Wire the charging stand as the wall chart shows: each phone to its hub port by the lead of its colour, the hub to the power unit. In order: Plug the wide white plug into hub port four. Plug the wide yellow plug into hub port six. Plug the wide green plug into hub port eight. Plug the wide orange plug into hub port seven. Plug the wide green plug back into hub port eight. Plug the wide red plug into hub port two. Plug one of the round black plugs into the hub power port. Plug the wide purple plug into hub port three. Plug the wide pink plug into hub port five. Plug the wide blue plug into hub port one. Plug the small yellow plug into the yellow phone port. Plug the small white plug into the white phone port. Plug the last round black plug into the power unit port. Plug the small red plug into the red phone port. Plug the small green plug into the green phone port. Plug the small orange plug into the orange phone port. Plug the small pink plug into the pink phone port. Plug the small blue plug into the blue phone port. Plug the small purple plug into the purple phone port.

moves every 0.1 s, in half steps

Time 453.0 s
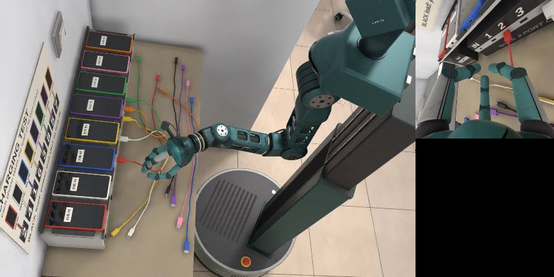C560 R499785373424549458536586536018t500482652i515509652m485509652e616781404

R532512476518456483500
R532514476520454480500
R533518478523454475500
R535522479525456469500
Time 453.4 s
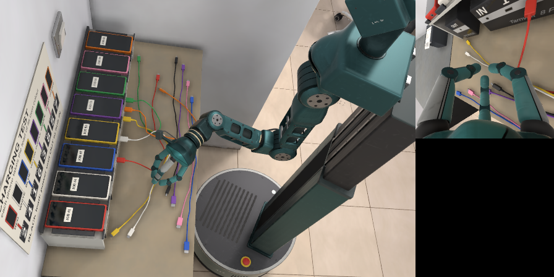C560 R507789368449567447533573560018t500482652i515509652m485509652e608782403

R534522481526456467500
R529520485528460468500
R525518490527464470500
R519524493520474477500
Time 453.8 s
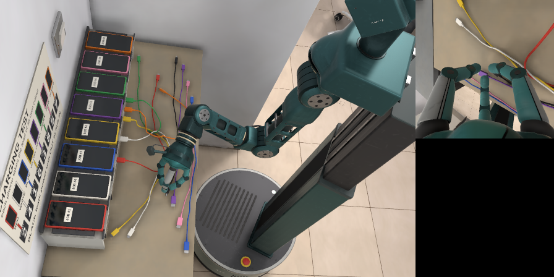C560 R514794365480585452528552580018t500482652i515509652m485509652e592782404

R509536497
R504534498502496497500
R503516499
hold
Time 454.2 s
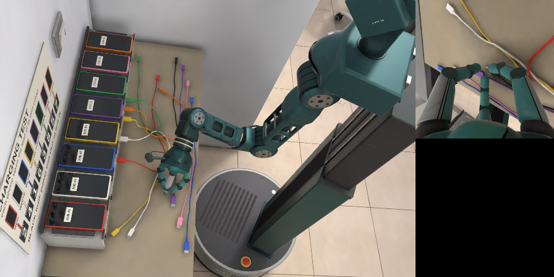C560 R515800365484587453527549583018t500482652i515509652m485509652e591782404

R500500500
hold
hold
R500506500498504499500
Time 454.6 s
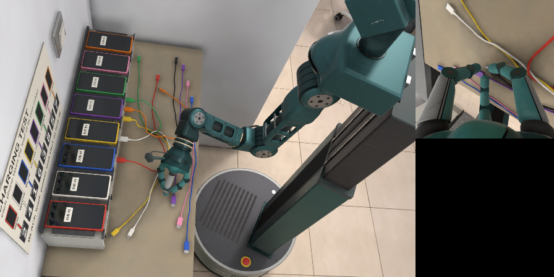C560 R515800365484587453527550582018t500482652i515509652m485509652e591782404

R497512501497506501500
R499516502
R499516502
R500514500
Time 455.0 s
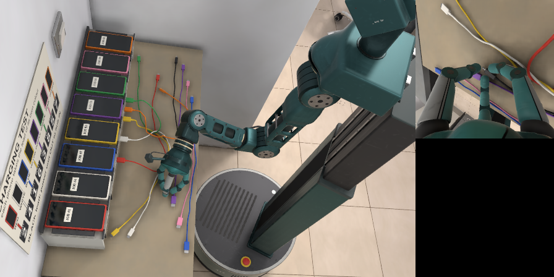C560 R515803365483586452529551581018t500482652i515509652m485509652e593782404

R500510500
hold
hold
Rm500500501
hold
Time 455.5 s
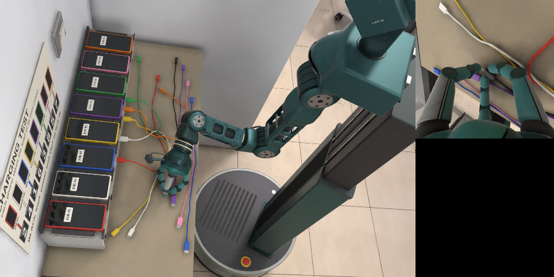C560 R515804365483586452529551581018t500482652i515509652m485509652e593782404

hold
hold
R500502500t500504500i498499500m503498500
R501502503t500505500i497498500m504498500
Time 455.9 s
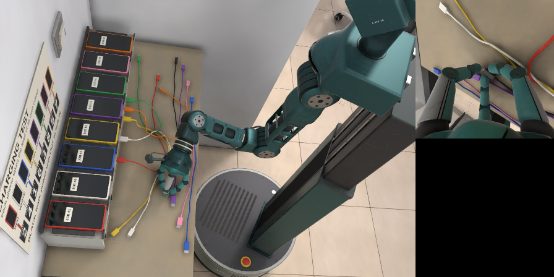C560 R515804365483586452529551581015t500484652i514508652m487508652e593782404

Rt500505500m504498500
Ri499499500m500500501
Rt500503499i496498498m505497498
Rt500506497i491495496m509495495
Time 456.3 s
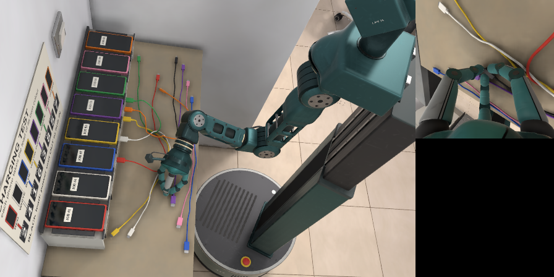C560 R515804365483586452529551581010t500489652i513507652m488507653e593782404

Rt500508496i488493494m512493493
hold
R499498497
R497494493
